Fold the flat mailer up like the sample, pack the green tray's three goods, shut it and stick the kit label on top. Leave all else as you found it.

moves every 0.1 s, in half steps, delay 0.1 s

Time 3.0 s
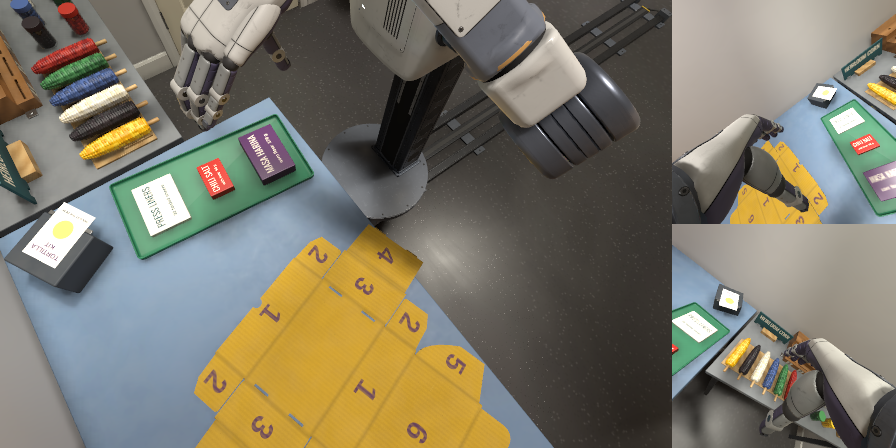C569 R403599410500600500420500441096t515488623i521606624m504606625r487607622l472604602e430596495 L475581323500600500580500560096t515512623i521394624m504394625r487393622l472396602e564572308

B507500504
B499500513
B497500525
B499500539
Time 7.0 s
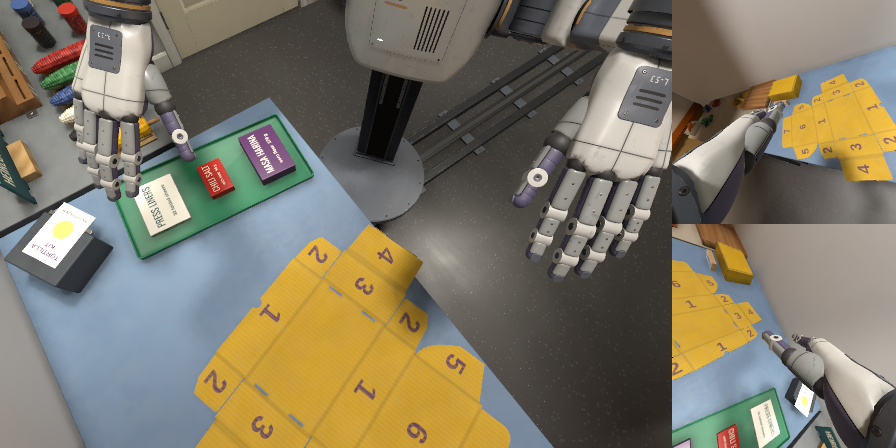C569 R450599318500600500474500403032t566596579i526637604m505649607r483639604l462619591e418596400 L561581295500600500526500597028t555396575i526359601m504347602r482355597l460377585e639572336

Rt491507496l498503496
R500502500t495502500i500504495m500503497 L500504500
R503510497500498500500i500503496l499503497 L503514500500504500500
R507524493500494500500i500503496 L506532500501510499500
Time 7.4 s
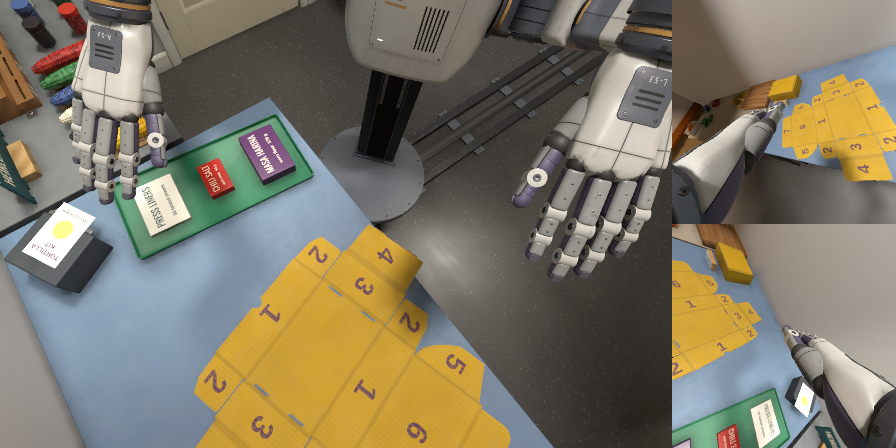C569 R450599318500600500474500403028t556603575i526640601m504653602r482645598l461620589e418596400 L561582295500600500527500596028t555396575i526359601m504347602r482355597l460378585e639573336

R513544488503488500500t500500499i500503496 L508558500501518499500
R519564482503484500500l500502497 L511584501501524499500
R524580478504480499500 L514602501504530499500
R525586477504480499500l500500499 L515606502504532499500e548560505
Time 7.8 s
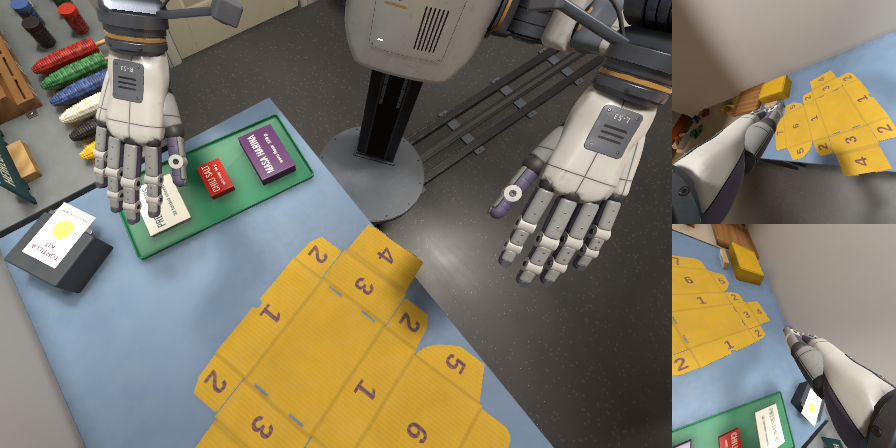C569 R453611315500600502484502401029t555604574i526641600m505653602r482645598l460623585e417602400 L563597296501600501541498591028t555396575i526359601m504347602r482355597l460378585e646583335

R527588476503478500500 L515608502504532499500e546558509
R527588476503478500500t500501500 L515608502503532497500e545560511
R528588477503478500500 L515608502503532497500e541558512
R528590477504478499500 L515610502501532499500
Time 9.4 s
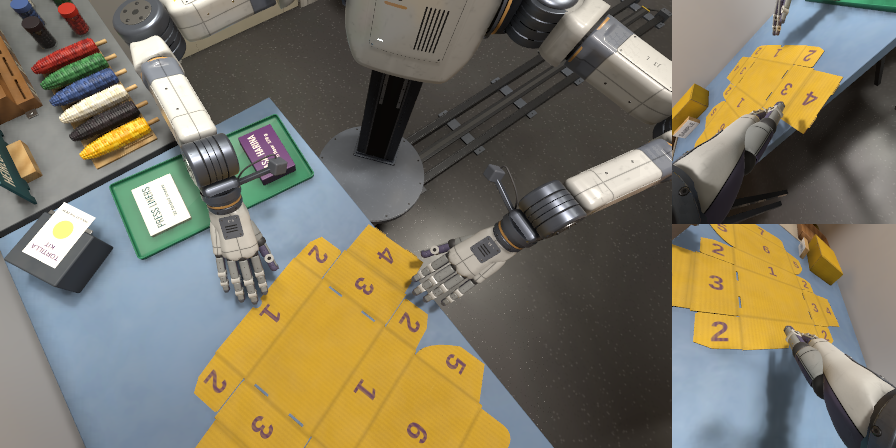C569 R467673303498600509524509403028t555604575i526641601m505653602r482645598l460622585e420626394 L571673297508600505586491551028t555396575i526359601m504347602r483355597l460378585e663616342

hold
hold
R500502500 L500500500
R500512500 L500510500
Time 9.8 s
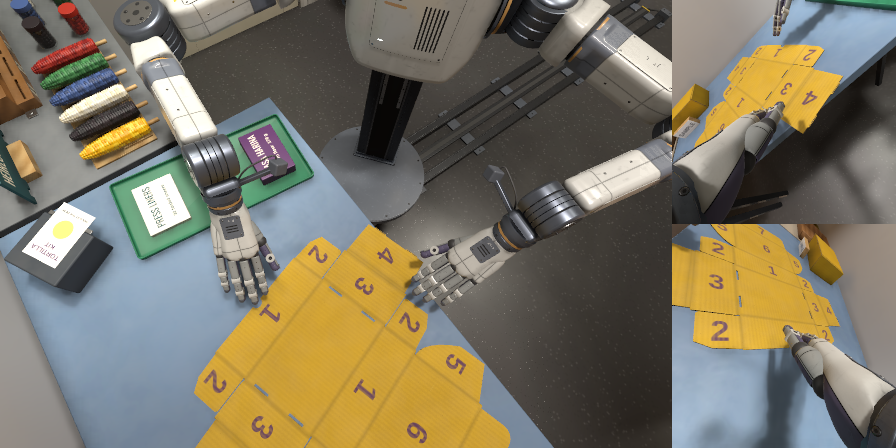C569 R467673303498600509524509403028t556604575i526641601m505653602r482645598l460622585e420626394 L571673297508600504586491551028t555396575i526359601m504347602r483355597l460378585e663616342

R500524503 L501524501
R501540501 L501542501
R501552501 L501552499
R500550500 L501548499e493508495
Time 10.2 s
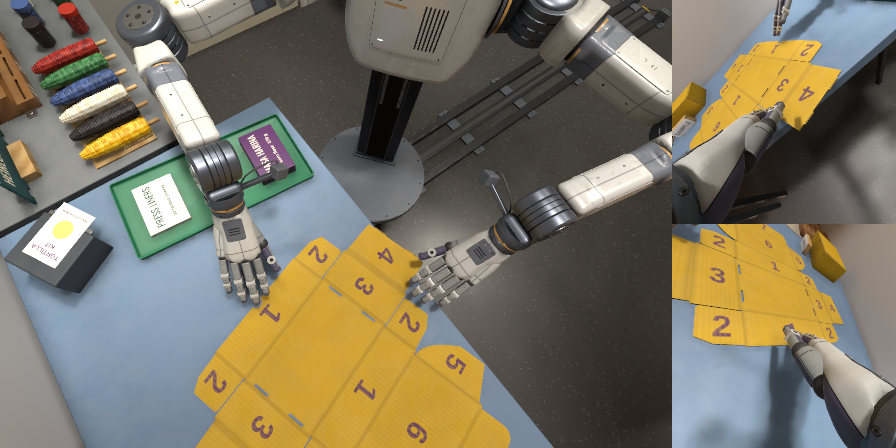C569 R467680303498600509524509403029t556604575i526641601m505653602r482645598l460622585e421629394 L571680297507600504586491551028t555396575i526359601m504347602r483355597l460378585e663619342

R500538500 L501538499e499504499
R500524500 L500524500
R501516501500498500500 L499516501
R505512506500496500500 L493510498i501498497
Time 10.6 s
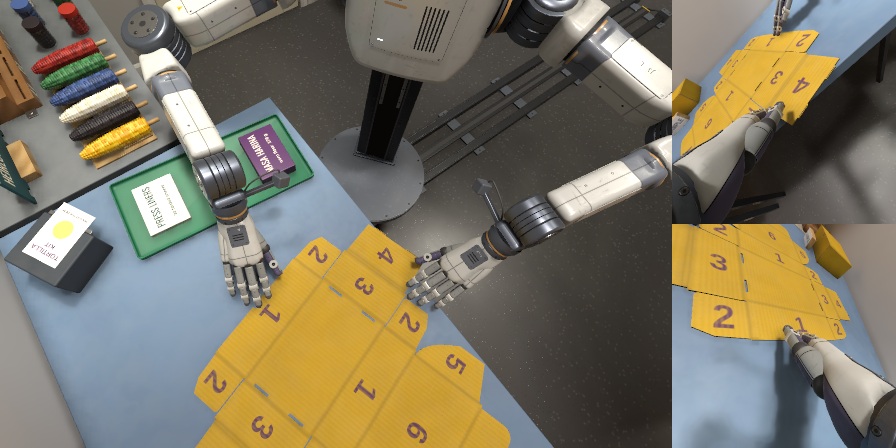C569 R467685303498600508524508403029t556604575i526642599m504654601r482645598l460622585e421632395 L571685297507600504586492551029t555396575i526359600m503346601r483355597l460378585e662620342

R511510512503492500500i501502497 L489508494m501501501
R510508529503488500500i502502497m502498502 L492508491503498497500i502498497
R508506544504484502500i502502497e485490528 L501506489503494497500i502497496
R507506558504480502500i502502496m505497504e481488536 L505506485504492496500m501501501
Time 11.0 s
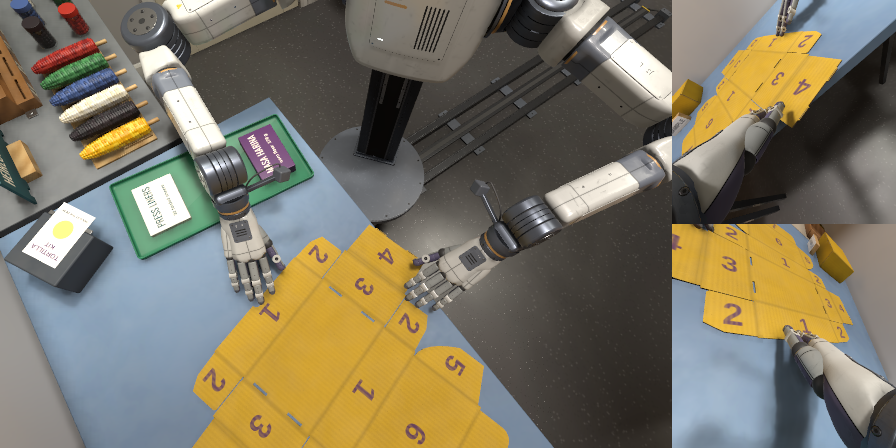C569 R469686307498600506529507404031t556604575i526642599m501656598r482645598l460622585e420632396 L570686296506600503585494552029t555396575i527358599m505347602r483355597l460378585e662620341

R506506563504476502500i502502496m504497504e481490542 L507506478503490494500i500497496m499501502
R507506561506476500500i502502496m504497504e483490540 L503504470502488496500i499498496
R512506554506478500500i501502496m503496506 L500504467502486496500i499498495m497502503
R518504546503478500500i500502497m502495506 L496504463503484497500m496502503
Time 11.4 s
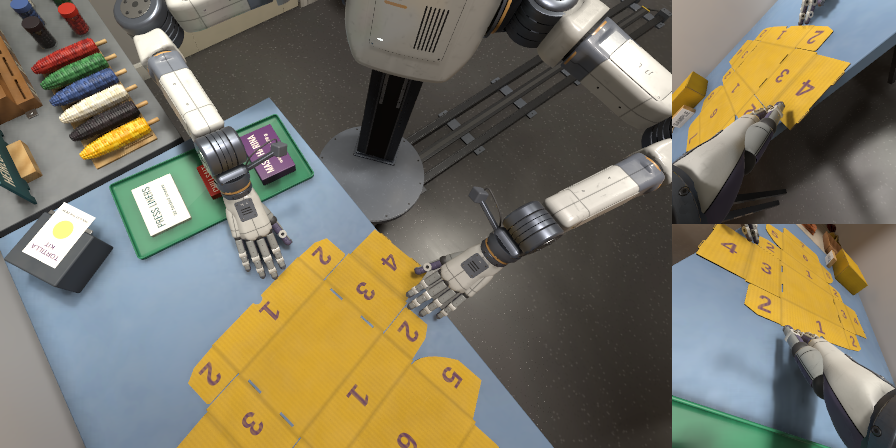C569 R470686320496600507544508410031t556604575i528643598m505656599r482645598l460622585e416629406 L571686291506600504581493558031t555396575i528356597m507345600r483355597l460378585e660621340

R521504541503478500500 L492504461503482497500i499496493
R524504532503480500500i499502498m502496505 L485504457503482497500i499500500m496502502
R526504525504482502500i500503497m502495506 L481504452502482496500i499502504m496503503
R529504517504484502500 L474506448502480496500i500502504m496503503
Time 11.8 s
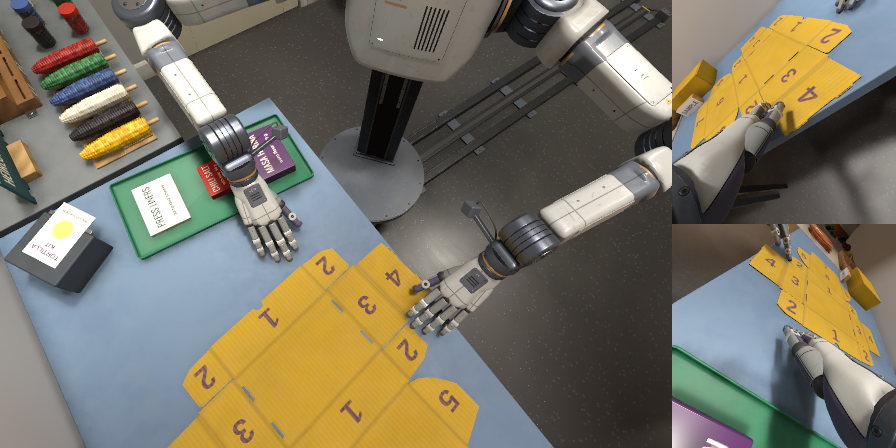C569 R474686326495600505555507417031t556604575i527643597m505655600r482645598l460622585e415629409 L568686283505600505574493566031t555396575i526355594m505346602r482355597l460378585e655621336

R532504511504484502500i500502497m502496505 L470506446503480497500i500502503
R534506504504486502500 L466508442503480497500
R537506499504488502500m502496504 L462508440504480496500e435500462
R539506492503490500500m502495505 L455510438504480496500e430496461
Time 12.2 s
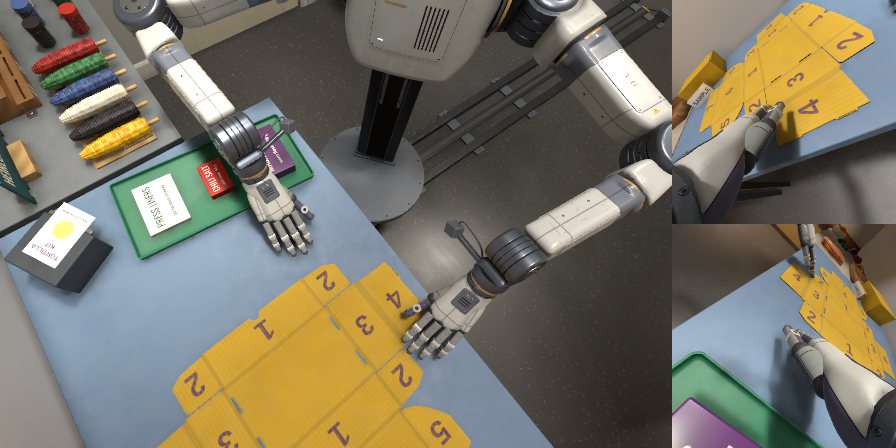C569 R481686328495600505562507422030t556604575i527643598m504655601r482645598l460622585e416630406 L561685273504600505565494575029t555396575i526357597m504348604r483355597l460378585e646622330

R539506489504490502500i500502498 L450510440504480496500m498500499e421500461
R536506486m502495504 L452510444504482496500m498500498
R530506486504496502500i500502497m502495505 L457510453504484496500m499500498
R523508490504496502500m502496504 L468512459504486496500m500499497
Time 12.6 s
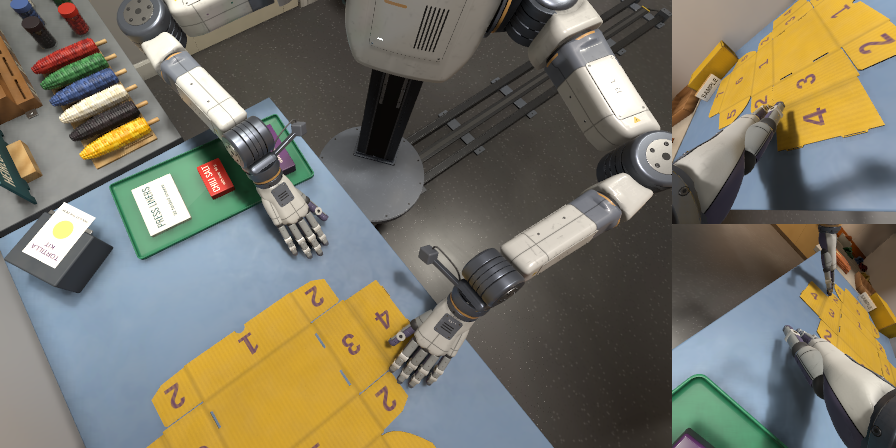C569 R487685326495600505565507424030t556604575i527645596m504652603r482645598l460622585e418631402 L553685263503600505557494582028t555396575i526357597m502350606r483355597l460378585e636622325

R514506495504494502500i500499500m502495505 L476512462507488496500m501497494
R507496499i500499502 L486500472507494496500m501495492
R503480500 L494482487m501496493
R503458503 L500456497m502498495
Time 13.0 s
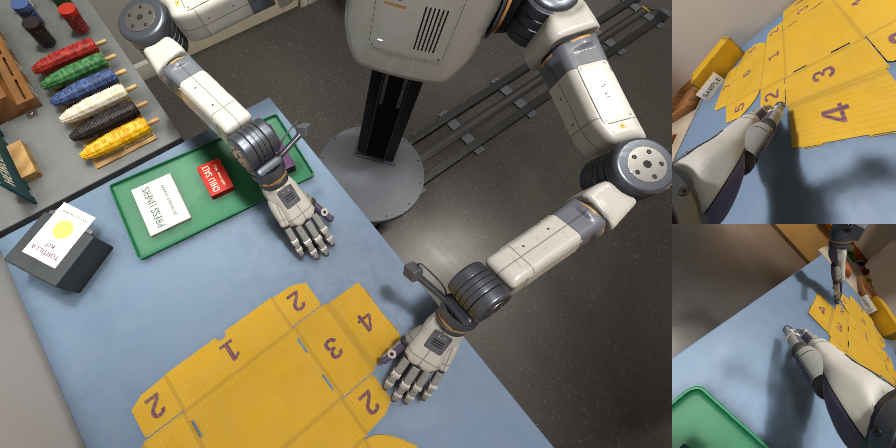C569 R489685325495600505567507426029t556604575i527644596m504650605r482645598l460622585e419632400 L549685257504600506551493585029t555396575i526357597m503348602r483355597l460378585e628623322

R501440504i500499500m501500500 L501438499m502500500
R500442503i500501498m499505496 L501442499501498499500m501502504
R499458501i500500499m498506495 L500458497
R500480500 L500480500
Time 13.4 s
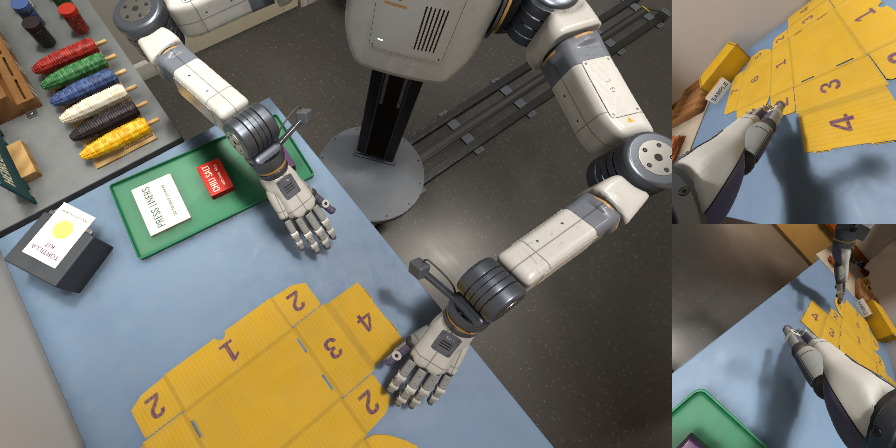C569 R490674326494600506567508426029t556604575i527644596m506651605r482645598l460622585e418628399 L550674257504600507551491586030t555396575i526357597m504347601r483355597l460378585e628619322

R500492500i500499501m499501498 Lm500499500
Lm500499499
hold
hold
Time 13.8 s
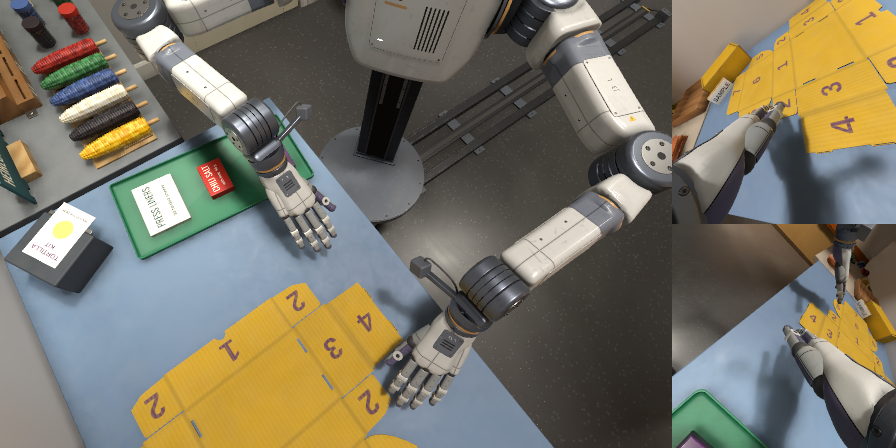C569 R490672326494600506567509426030t556604575i527643596m504653602r482645598l460622585e418627398 L550673257505600508551491586030t555396575i526357597m504346602r483355597l460378585e628618321

R492500491500504500500
R482500481500510500500e500492497 L500500503500502500500
R468500462500522500500 L497500508500504500500
R453502445500530500500 L495500513500506500500
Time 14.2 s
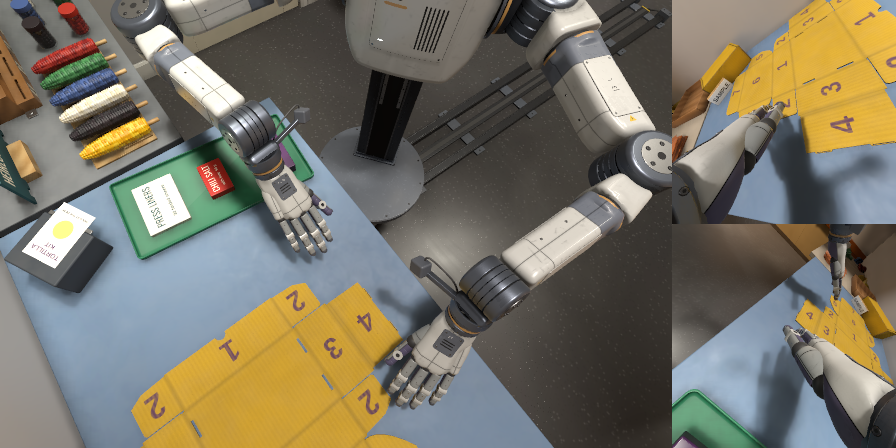C569 R486672322494600507562509422030t556604575i527643596m504653602r482645598l460622585e418626398 L549673258505600508552491585030t555396575i526357597m504346602r483355597l460378585e628618322

R444502435500536500500 L492500515500506500500e503494500
R441500432500538500500 L492500518500506500500e508496503
R441500429500540500500 L492500521500508500500e508498503
R440500431500540500500 L493502522501508501500e507498502
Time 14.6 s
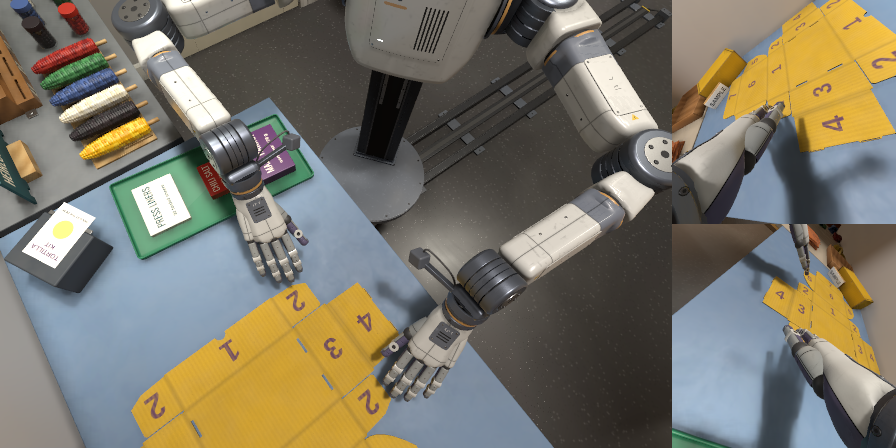C569 R476673310497600508543509410030t556604575i527643596m504653602r482645598l460622585e419626396 L548672261505600507555491583030t555396575i526357597m504346602r483355597l460378585e629617322

R438502429499540501500 L492502521500508500500
R440502431499538501500 L491500519500508500500
R441500432499538501500 L492500518500508500500
R446500438500534500500 L495500515500506500500
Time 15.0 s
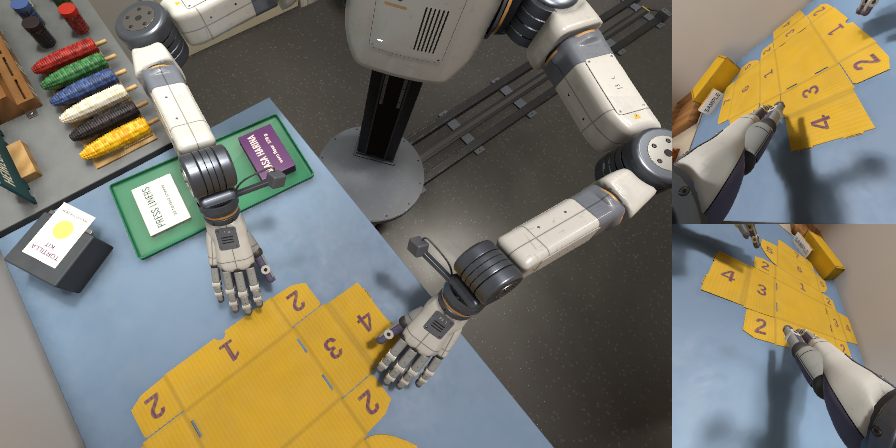C569 R464673296499600509517509402030t556604575i527643597m504653602r482645598l460622585e422626390 L546673265505600507560491580030t555396575i526357597m504346602r483355597l460378585e630617322

R460498453499526501500e517494471 L497500511500504500500
R475498469499518501500e511492482 L497500506
R487500485
hold
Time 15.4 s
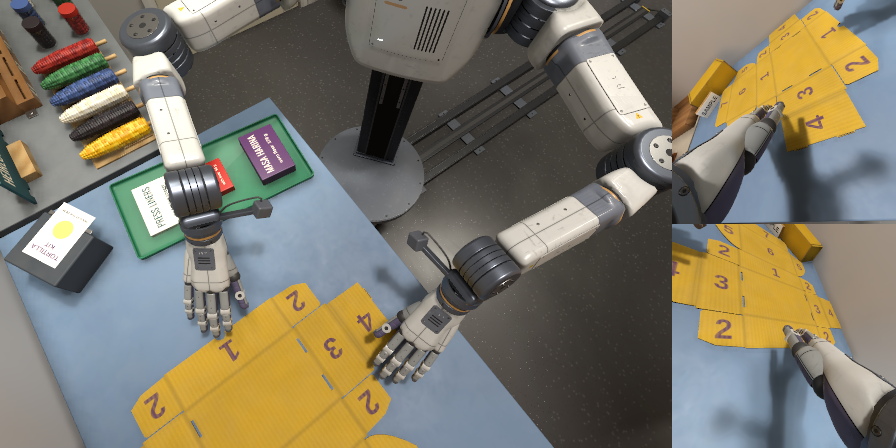C569 R457672288500600509500509400030t556604575i527643596m504653602r482645598l460622585e425625385 L546673267506600507562491578030t555396575i526357597m504346602r483355597l460378585e631616322

hold
R501500501500500500500
hold
R501506501 L500506500
R500518500 L500518500
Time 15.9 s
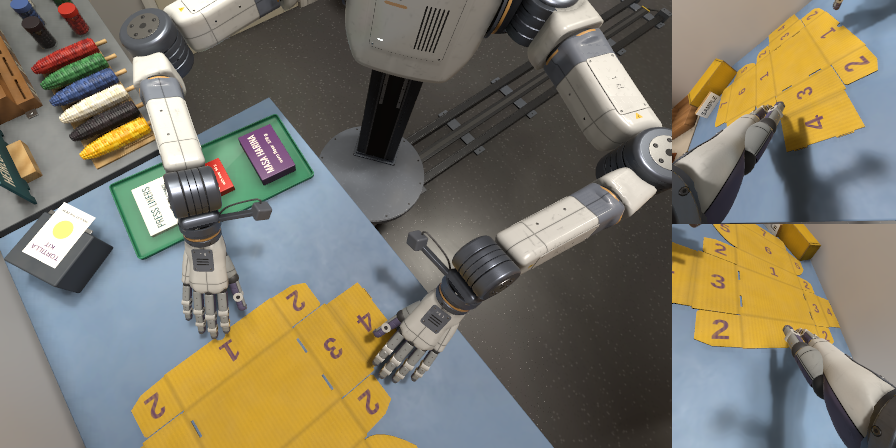C569 R457673288500600509499509400030t556604575i527643596m504653602r482645598l460622585e426625384 L546673267506600507562491578030t555396575i526357597m504346602r483355597l460378585e631617322

R500536500 L500534500
R500550500 L500550500
R500552500 L500554500
R500546500 L500546500
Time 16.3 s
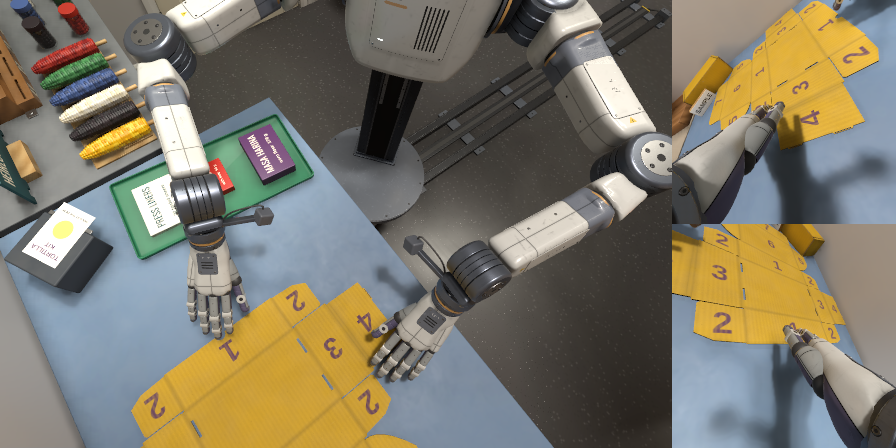C569 R457680288500600509499509400030t556604575i527643597m504653602r482645598l460622585e426628385 L546680267506600507562491578030t555396575i526357597m504346602r483355597l460378585e630619322

R500530500 L500530500
R500520500 L500520500
R496512517500496500500 L495512513500506500500
R491510543503490500500m500500501 L484508530501514499500m500501502
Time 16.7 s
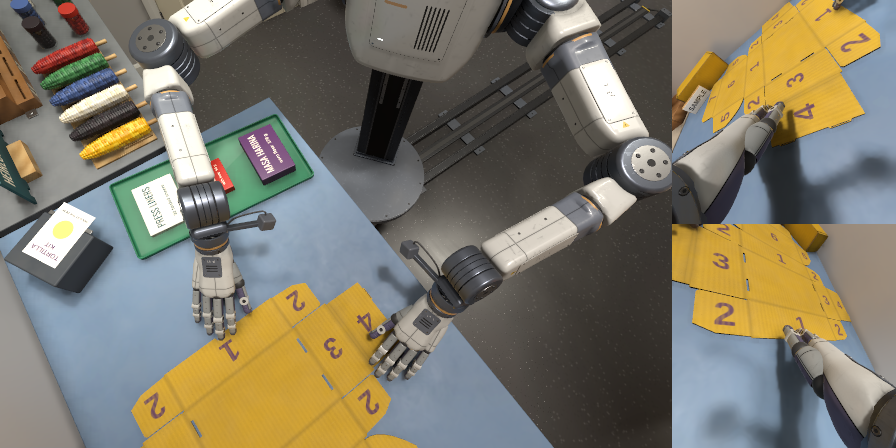C569 R457686288500600508500508400031t556604575i527643596m504655599r482645598l460622585e426631386 L546686267505600506562492578031t555396575i526357597m503345600r483355597l460378585e630623323

R484506571503486500500i500499501m501499502e460490563 L478506547501520499500m501502503
R477504591501484499500i500499502m501498503 L482504557501522499500
R474504599501482499500m503496505 L487504557501524499500m504502502
R475504601504480499500m504496505 L490504555504524499500i501500501m505502502
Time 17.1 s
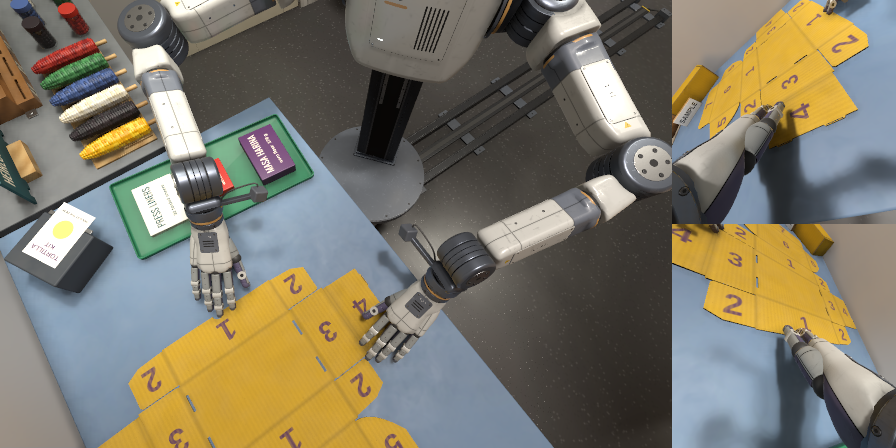C569 R452686304499600507509507401031t556604575i527644596m501656599r482645598l460622585e418629401 L543686277506600504572493569031t555396575i526356597m499345600r483355597l460378585e633624324

R480504597506480500500m505496506 L492504551504522499500m506503503e511494503
R488504594504478499500i500499501m506495506 L498504545503520497500m506504505
R494504595504476499500 L501504543503520497500i501500500m507504505
R497506595504474499500m507495506 L504504543503520497500m508504505
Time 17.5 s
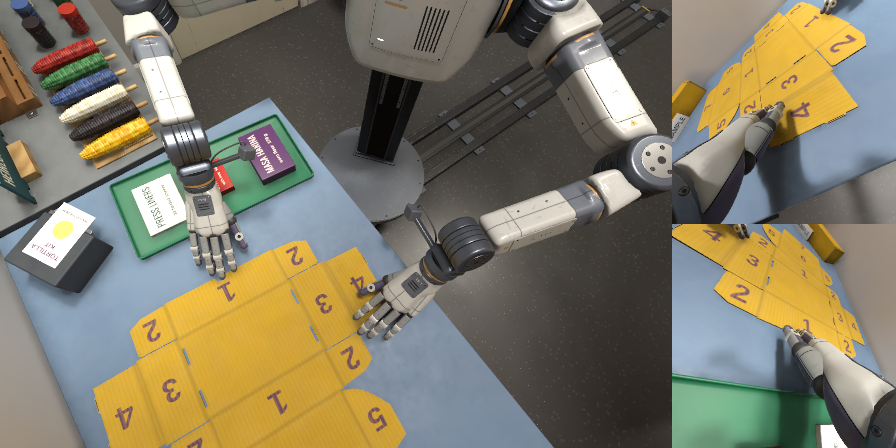C569 R449686323498600507522507403030t556604575i527643597m501655601r482645598l460622585e412626418 L542686285506600504580493560031t555396575i527356597m499346600r483355597l460378585e636623325

R508506580506474500500m507496504 L508506533i500499498m508504505
R523506555506476500500m508496505 L515506513m509504505
R537506531506476500500m508495505 L523506498503500497500m510504505
R543506523506474500500i500500499m509495505 L527506491503498497500i499499499m510505505
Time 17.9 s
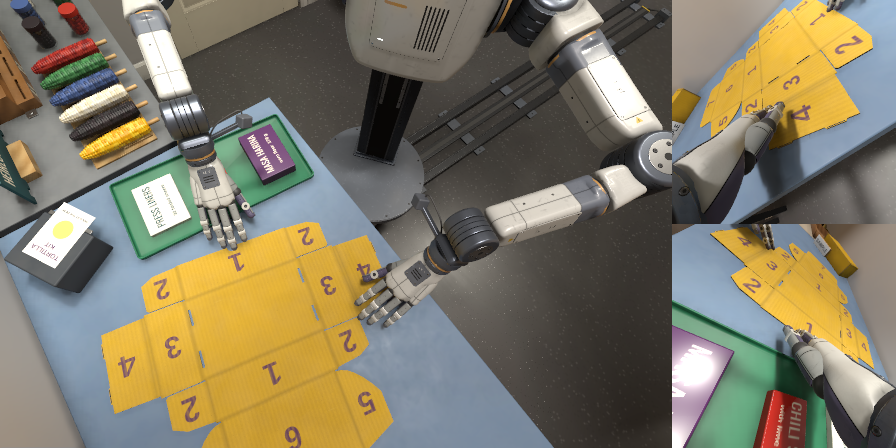C569 R450686334497600506534507406030t556604575i527643597m501654602r482645598l460622585e411624427 L544686288506600503582493557030t555396575i527357598m502346601r483355597l460378585e639623326

R552506512506474500500m510497503 L529506484503494497500m509505505
R561508496506476500500m511497503e505508458 L531506472504490496500
R570510479506476500500 L533508459504484496500i500497496
R572508472507476502500m510498502 L532508455504482496500i501498497
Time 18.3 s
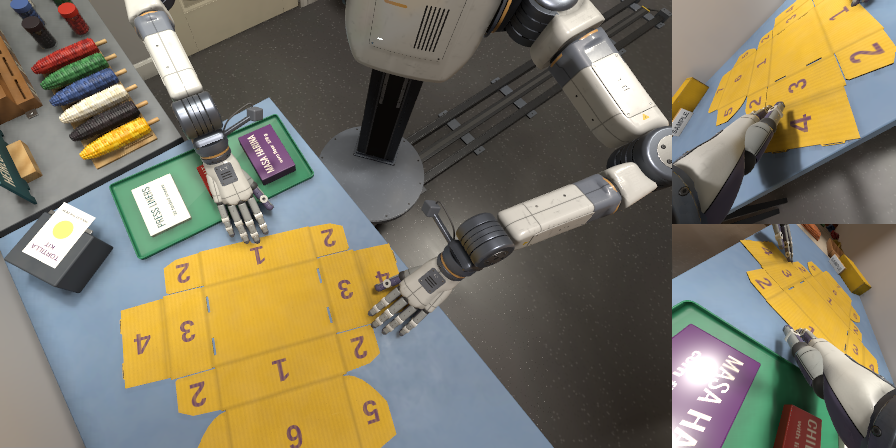C569 R460685335497600505547506412029t556604575i527643597m503652604r482645598l460622585e411624426 L551685284505600504578493563030t555396575i526356597m505347602r483355597l460378585e642623328

R574510471507478502500m510499501 L529508452503482497500
R572510467507482502500m510499500 L524508452503482497500m507504504e489496494
R571510465507484502500m509500499 L518508451503482497500e483494491
R571508465508486503500m507500499 L514508450504482496500
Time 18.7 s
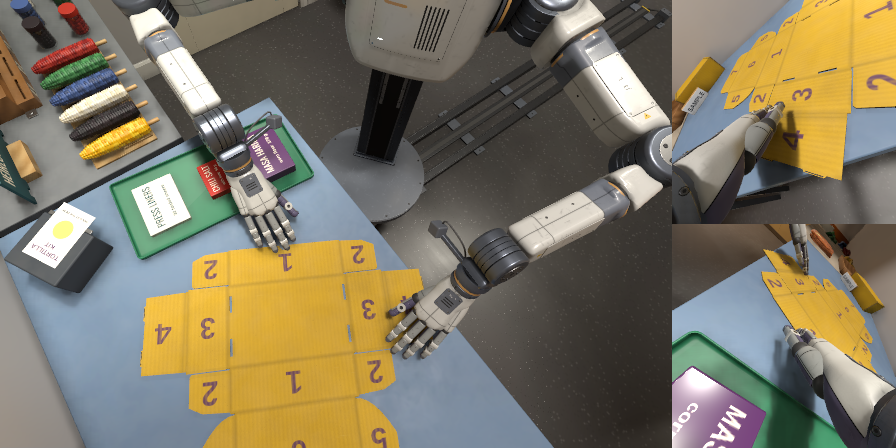C569 R473685329497600504556505417028t556604575i527643596m507651605r482645598l460622585e413627415 L556685274504600505567494574030t555396575i527356597m505347602r483355597l460378585e643623328

R570510466507486505500m505500499 L505508446504482496500
R572510469507486505500m504501499 L490508441503482497500
R562510479507486505500m504501498 L473508446503484497500m507504505
R541508492507488505500m503501499 L459508461503492497500
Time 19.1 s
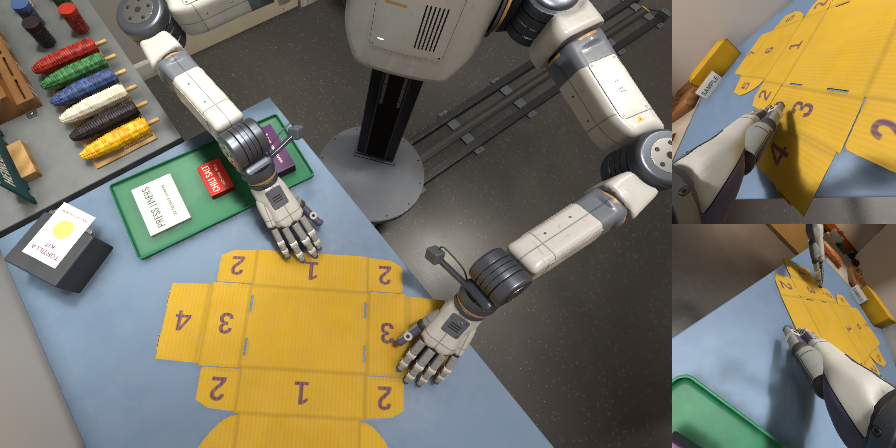C569 R486685323496600504562506422029t556604575i527643596m510652603r482645598l460622585e417631403 L557685263503600506555493583030t555396575i527356597m505346601r482355597l460378585e639623326

R520508504506490503500 L456506478503498497500
R508506515506492503500m499500501 L464506487503500497500m506506507
R505498514506492503500m498499502 L475500490503500497500
R501484507m497499502 L489488494m505507507
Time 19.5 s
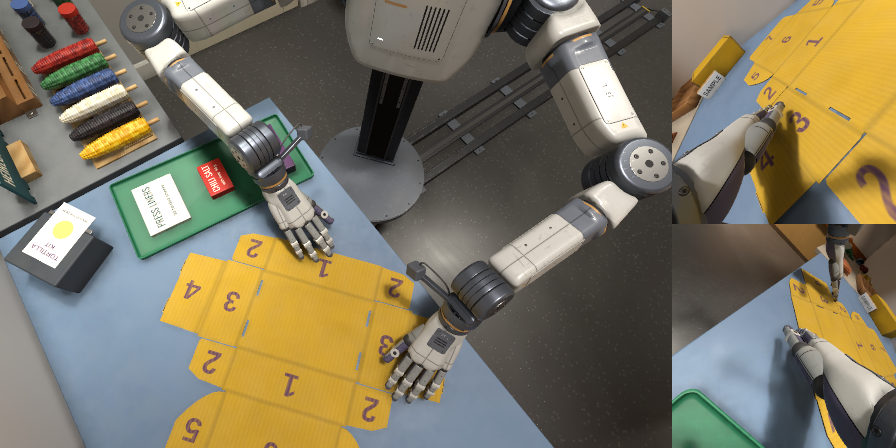C569 R489686325495600505566507425030t556604575i527643596m512654600r482645597l460622585e419632399 L550685258503600506551493586031t555396575i527356597m507345601r483355597l460378585e629624323

R500464503m497498503 L497468497m503508508
R500446503m494499502 L500448497m502503502e499466496
R500440503m495500500e494470497 L501438499501500499500m498499498e502466496
R500450503 L501448499m495495494e501474499
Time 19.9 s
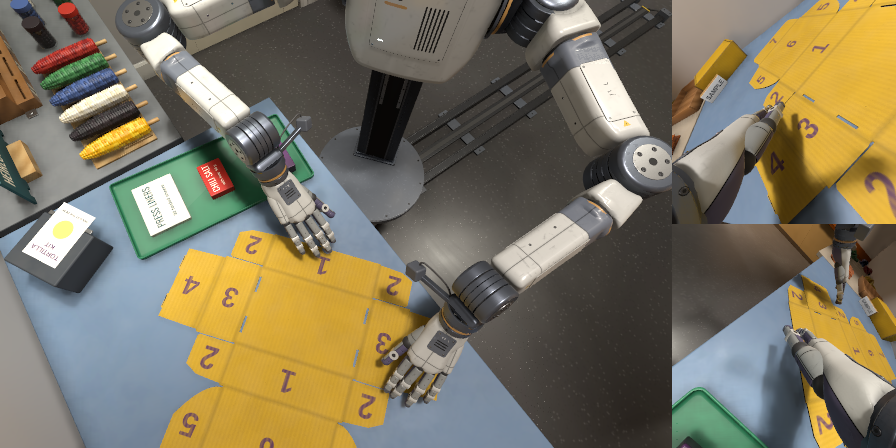C569 R489677326494600506567509427030t556604575i527643596m506653603r482645598l460622585e418628398 L549677257504600507551492585027t555396575i527356597m510352607r483355597l460378585e628619322

R501468501 L500470500m494495495
R500488500m499499500 L500486497
Rm500503496
Rm500504495
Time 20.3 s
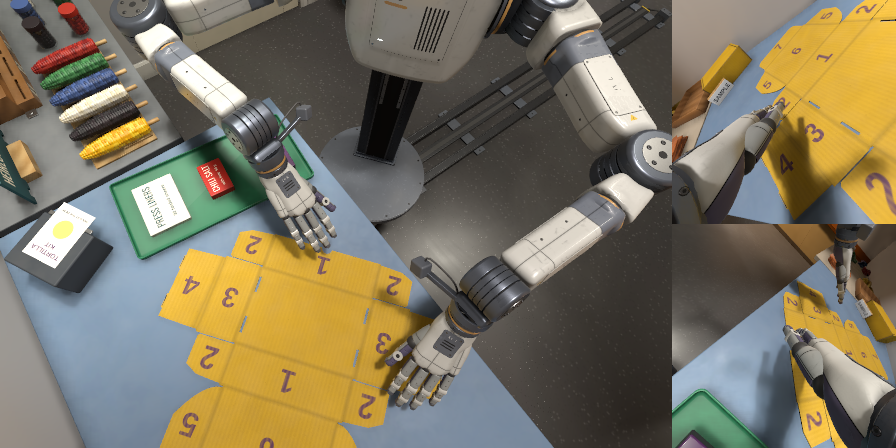C569 R490673326494600507567509427027t556604575i527643596m504649608r482645598l460622585e418626398 L550673257505600507551491586030t555396575i527356597m505347602r483355597l460378585e628617321

R500500500
Li500499499
Rm500499500 Lt511507504i499504505m500502503
Rm500503496 Lt523532520i497515515m500513511r501506506l501501502
Lt515562538i495525521m500528519r502512511l504506508
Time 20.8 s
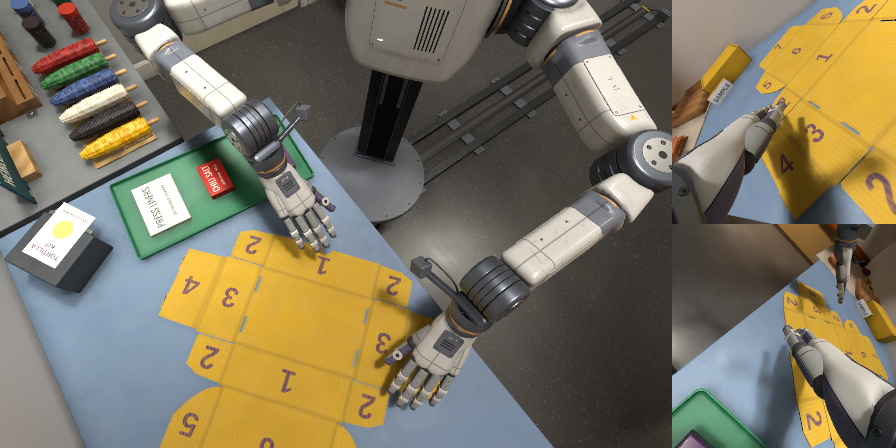C569 R489673326494600507567509427027t556604575i527643596m505649608r482645598l460622585e418626398 L550673257505600507551491586032t560399576i527358599m504347603r483355598l460378585e628617321

Lt481586546i495532522m500534518r504530521l507512513
Lt442588532m500531512r504525516l509514513
Lt445561514i499515507m500521506l507509508
Lt468529500m500512502r501513505l504505504
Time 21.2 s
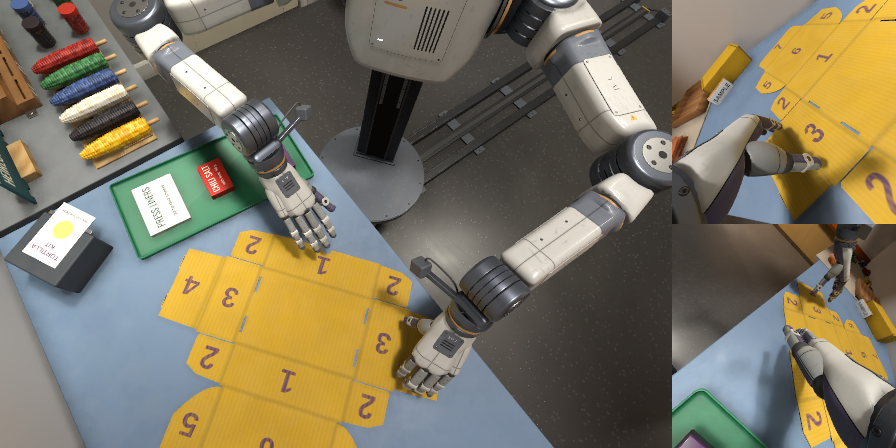C569 R489673326494600507567509427028t556604575i527643596m505650606r482645598l460622585e418626398 L550673257505600507551491586095t529500626i521392623m504388625r487384618l470391599e628617321

Rm500499500 Lt488512497i500502501l502504503
Rm500503496 Lt494505498
Rm500504495
Rt504498501i500498503m500505494
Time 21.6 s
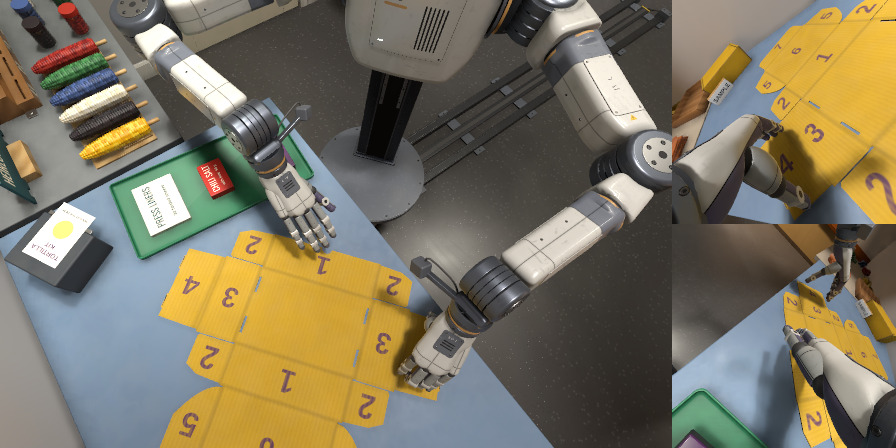C569 R489673326494600507567509427028t556604575i527643596m505649607r482645598l460622585e418626398 L550673257505600507551491586096t516512623i521394624m504394625r487393622l471395602e628617321

Rt519479513i498491510m499500500r501497503l500500501
Rt520450532i496477521m499485511r502488511l502498503
Rt497421545i495468523m499469517r504477518l506491510
Rt453408539i496475516m500460515r504476517l510485515
